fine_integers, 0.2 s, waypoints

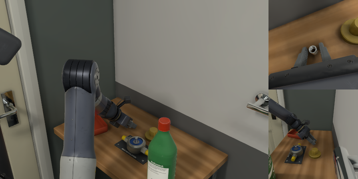R 553 151 17, 68 -16 -71, -23 -97 0, 35. Camera -360 -497 809, 72 50 -48, 57 -82 1
55318,15058,1720,28125,-3318,11472,3506

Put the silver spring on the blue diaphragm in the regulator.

55286,15063,1731,28124,-3318,11475,6
